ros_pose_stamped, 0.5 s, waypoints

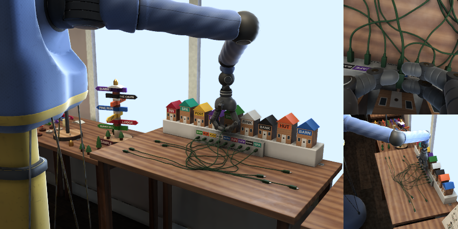R 769 -602 107, 1 0 -100, 27 96 0, 4, tips 0 -15 159, 15 11 160, -15 13 160. Base. Camera -1039 -843 649, 93 27 -25, 28 -96 0
pose: {position: {x: 0.7687, y: -0.6019, z: 0.1075}, orientation: {x: 0.137, y: 0.991, z: 0.000, w: 0.006}}
gripper: {position: 0.0037}
thumb: {thumb_x: 0.0000, thumb_y: -0.0145, thumb_z: 0.1586}
index: {index_x: 0.0152, index_y: 0.0106, index_z: 0.1599}
middle: {middle_x: -0.0152, middle_y: 0.0128, middle_z: 0.1601}
base: {forward: 0.0000, left: 0.0000, turn_left: 0.000}

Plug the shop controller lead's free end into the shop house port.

pose: {position: {x: 0.7886, y: -0.6111, z: 0.1072}, orientation: {x: 0.124, y: 0.992, z: 0.003, w: -0.009}}
gripper: {position: 0.0000}
thumb: {thumb_x: 0.0000, thumb_y: 0.0014, thumb_z: 0.1484}
index: {index_x: 0.0152, index_y: -0.0022, index_z: 0.1527}
middle: {middle_x: -0.0152, middle_y: -0.0021, middle_z: 0.1521}
base: {forward: 0.0000, left: 0.0000, turn_left: -0.001}
